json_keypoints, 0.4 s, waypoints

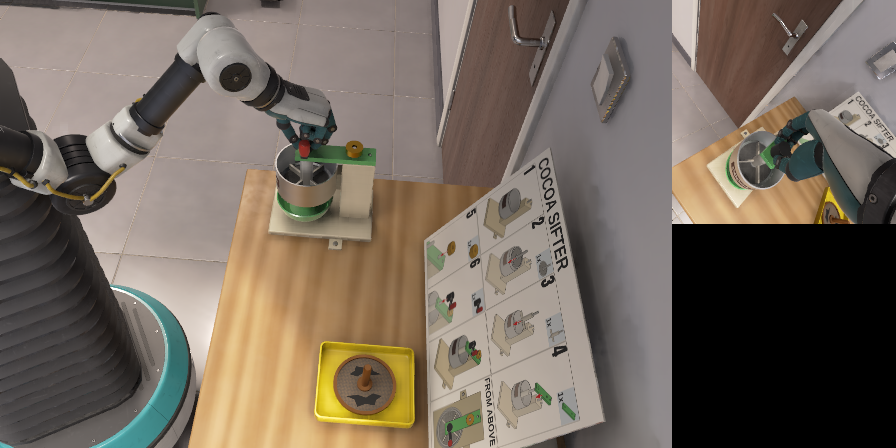R 551 -212 194, 4 -1 -100, 99 -13 4, 12, tips 15 35 124, 25 63 126, 5 61 125, -10 43 55, -22 42 50. Base. Camera 244 -880 924, 30 53 -79, 90 -44 4
{"arm": {"points": [545.9, -210.7, 313.4, 534.5, -210.0, 192.9, 566.5, -214.3, 194.2], "thumb": [15.1, 34.6, 123.8], "index": [25.5, 62.7, 125.5], "middle": [4.9, 61.1, 124.8], "ring": [-9.9, 43.3, 55.2], "little": [-22.2, 41.8, 50.3]}, "base": [0.0, 0.0, 0.000]}

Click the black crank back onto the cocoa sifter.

{"arm": {"points": [545.4, -210.6, 316.0, 530.0, -209.2, 195.3, 570.2, -214.6, 196.9], "thumb": [15.1, 29.4, 124.1], "index": [25.7, 67.5, 125.9], "middle": [4.7, 66.5, 124.9], "ring": [-10.0, 43.5, 55.1], "little": [-21.9, 41.8, 50.2]}, "base": [-0.1, 0.0, 0.000]}
